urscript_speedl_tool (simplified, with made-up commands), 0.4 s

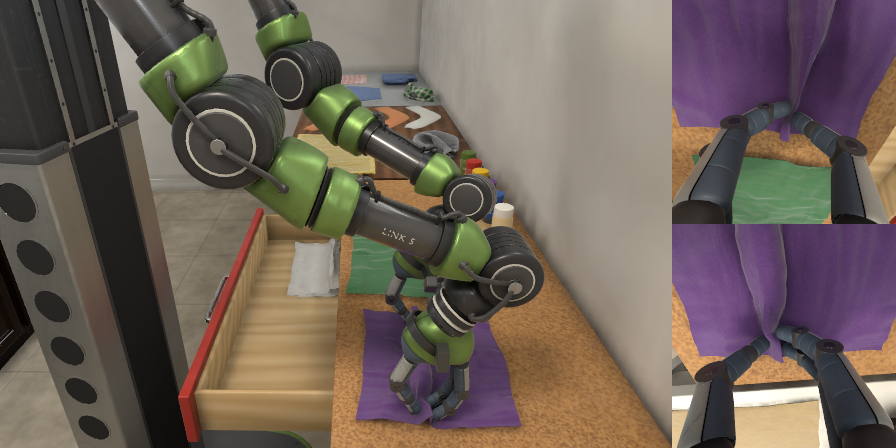R 121 531 495, 1 100 0, 100 -1 -3, 9, tips 0 -24 146, 12 0 147, -12 4 147. L 130 532 694, 1 100 0, -100 1 4, 12, tips 0 16 144, 12 -1 145, -12 -26 146. Base. Camera 1369, -1 45 89, 100 2 0

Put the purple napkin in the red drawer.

right: speedl(in_tool([0.000, 0.000, 0.000, 0.00, 0.00, 0.00]), a=5)
right: rq_move(255)
right: set_thumb([0.000, 0.004, -0.001])
right: set_index([0.000, -0.003, -0.001])
right: set_middle([0.000, -0.004, -0.001])
left: speedl(in_tool([0.000, 0.001, 0.001, 0.00, 0.00, 0.00]), a=5)
left: rq_move(240)
left: set_thumb([0.000, -0.003, 0.001])
left: set_index([0.000, 0.003, 0.001])
left: set_middle([0.000, 0.004, -0.001])
set_base([0.000, 0.000, 0.000])
